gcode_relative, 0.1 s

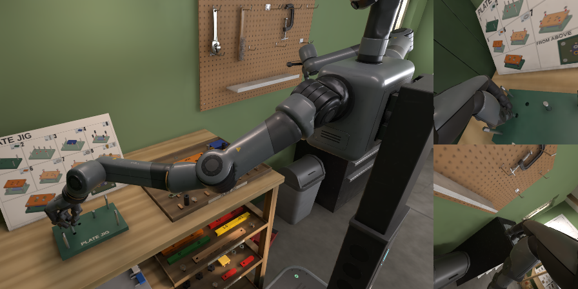R 474 -470 306, -5 -36 -93, 49 -82 29, 96, tips 17 -13 122, 29 106 123, 6 107 125, -18 107 121. L 520 746 69, 1 0 -100, -76 -65 -1, 0, tips 17 -38 123, 24 -52 125, 6 -56 124, -14 -43 57. Base. Camera -226 828 687, 64 -59 -49, -67 -74 1

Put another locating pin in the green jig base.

T2 G91 G1 X-0.3 Y-1.1 Z-0.9 A0.0 B0.0 C0.0 S0.2
